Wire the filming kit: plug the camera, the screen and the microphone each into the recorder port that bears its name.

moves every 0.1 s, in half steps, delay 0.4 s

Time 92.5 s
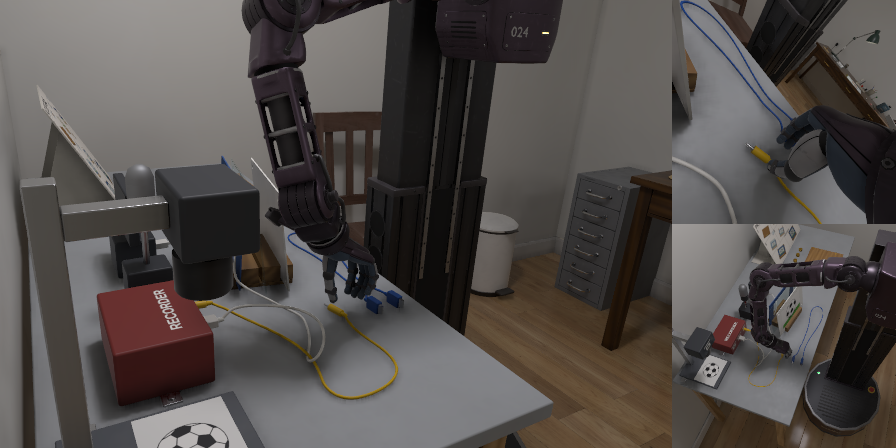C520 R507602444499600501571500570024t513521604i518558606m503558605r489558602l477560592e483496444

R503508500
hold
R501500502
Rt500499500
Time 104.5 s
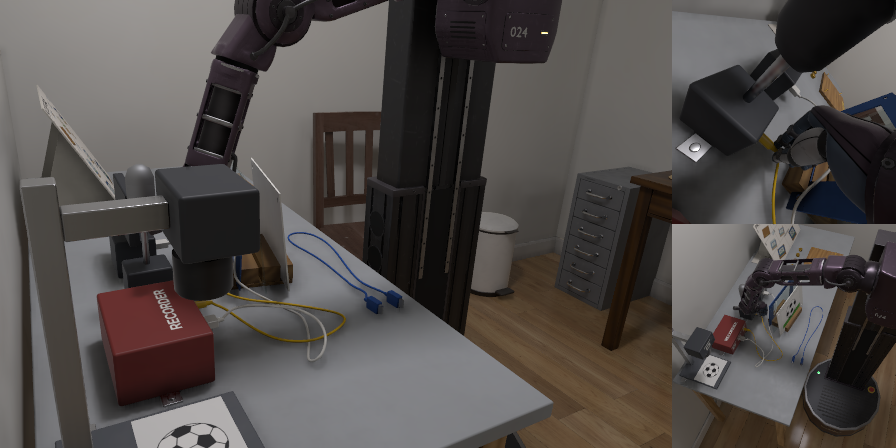C520 R445601458509599505452500588000t511534606i519547607m503540605r489538602l476540592e480497449

Rt501487499i502511499m500514501l501512499
R502498499t500491500i501506499m500507500r500507499
Rt500496500i500502499l501502499
Ri500499500
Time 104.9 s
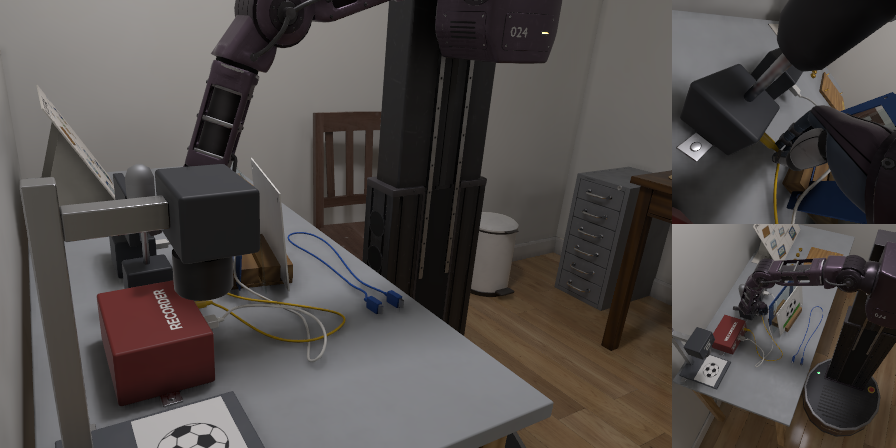C520 R445601458509599505452500588004t512532605i517550606m503547605r489548603l475549593e480497449

R503496500t500501500
R503494500
R503486500
R503478500
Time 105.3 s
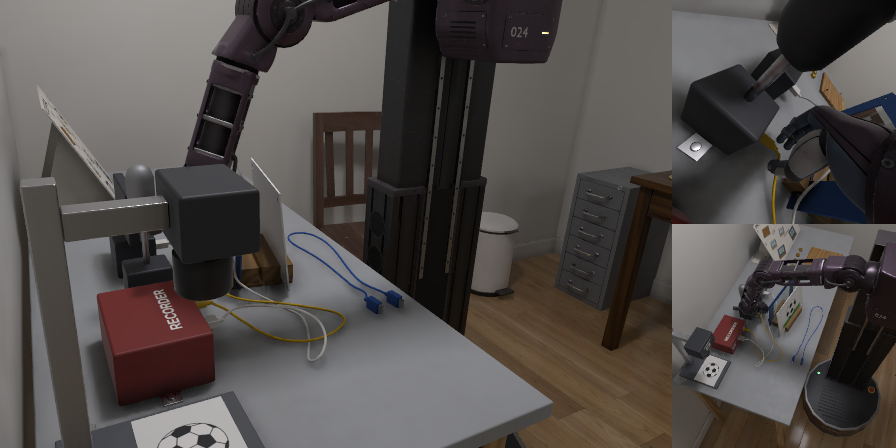C520 R445601458509599505452500588024t513521604i518557605m503557605r489557602l477558592e480497449

R505468503
R511464506
R514468507
hold
